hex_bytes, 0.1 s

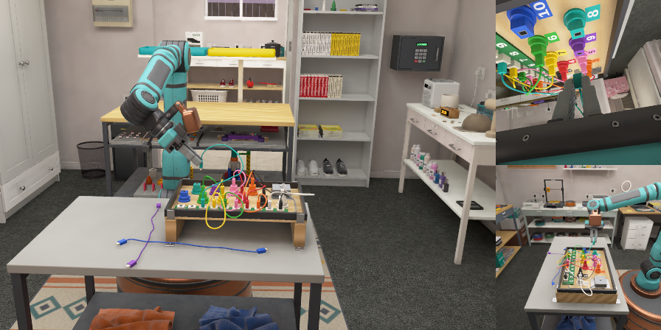R -140 392 1330, 73 68 -3, 4 0 100, 12. Camera 568, 1 29 96, 100 -2 0

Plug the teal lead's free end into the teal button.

83D8048337FF7EE7FBFFF
